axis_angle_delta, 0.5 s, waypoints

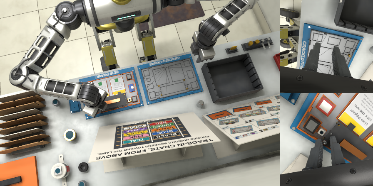R 400 -201 26, 0 0 -100, -76 65 0, 16. L 310 255 111, 0 0 -100, 100 -1 0, 25. Base. Camera 668 -67 989, -29 5 -96, 25 97 -2

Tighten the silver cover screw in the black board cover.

right position: 0.0 0.0 0.0; rotation: 0.61 -0.44 -0.66 0.7; gripper: 0.8
left position: 0.0 0.0 0.0; rotation: 0.66 -0.72 0.19 0.2
base: -0.1 0.0 0.0
